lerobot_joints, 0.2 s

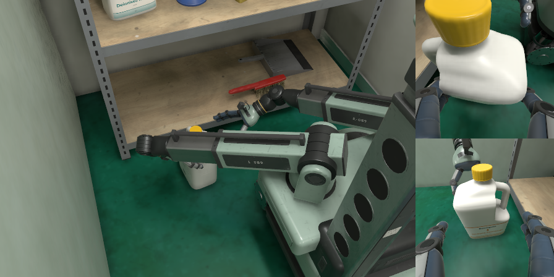R joints -34 70 77 65 -51 -1, 438 297 217, 0 85 -53, 100 0 0, 126, tips 0 -75 146, 12 74 147, -12 74 147. L joints 54 73 141 32 -102 -41, 406 445 176, 17 -66 -74, -97 -25 0, 105, tips 0 62 146, 12 -60 149, -12 -59 147. Torso joints 9. Camera -479 667 1424, 59 -19 -78, -32 -95 -1
{"right_j1.pos": -33.8, "right_j2.pos": 69.6, "right_j3.pos": 77.3, "right_j4.pos": 65.2, "right_j5.pos": -51.0, "right_j6.pos": -1.5, "right_grip.pos": 100, "right_thumb_x.pos": 0.0, "right_thumb_y.pos": -75.0, "right_thumb_z.pos": 145.6, "right_index_x.pos": 11.5, "right_index_y.pos": 73.7, "right_index_z.pos": 146.7, "right_middle_x.pos": -11.5, "right_middle_y.pos": 73.7, "right_middle_z.pos": 146.7, "left_j1.pos": 54.2, "left_j2.pos": 73.2, "left_j3.pos": 140.7, "left_j4.pos": 32.1, "left_j5.pos": -101.6, "left_j6.pos": -41.5, "left_grip.pos": 83, "left_thumb_x.pos": 0.0, "left_thumb_y.pos": 62.4, "left_thumb_z.pos": 146.3, "left_index_x.pos": 11.5, "left_index_y.pos": -60.4, "left_index_z.pos": 149.1, "left_middle_x.pos": -11.5, "left_middle_y.pos": -59.2, "left_middle_z.pos": 147.1, "t1.pos": 9.0}

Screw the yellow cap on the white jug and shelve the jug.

{"right_j1.pos": -38.8, "right_j2.pos": 70.1, "right_j3.pos": 76.0, "right_j4.pos": 58.8, "right_j5.pos": -44.9, "right_j6.pos": 7.8, "right_grip.pos": 100, "right_thumb_x.pos": 0.0, "right_thumb_y.pos": -74.9, "right_thumb_z.pos": 145.6, "right_index_x.pos": 11.5, "right_index_y.pos": 73.6, "right_index_z.pos": 146.8, "right_middle_x.pos": -11.5, "right_middle_y.pos": 73.6, "right_middle_z.pos": 146.8, "left_j1.pos": 54.1, "left_j2.pos": 73.2, "left_j3.pos": 141.6, "left_j4.pos": 32.6, "left_j5.pos": -101.6, "left_j6.pos": -40.7, "left_grip.pos": 72, "left_thumb_x.pos": 0.0, "left_thumb_y.pos": 25.4, "left_thumb_z.pos": 146.3, "left_index_x.pos": 11.5, "left_index_y.pos": -53.4, "left_index_z.pos": 150.1, "left_middle_x.pos": -11.5, "left_middle_y.pos": -34.1, "left_middle_z.pos": 148.1, "t1.pos": 9.1}
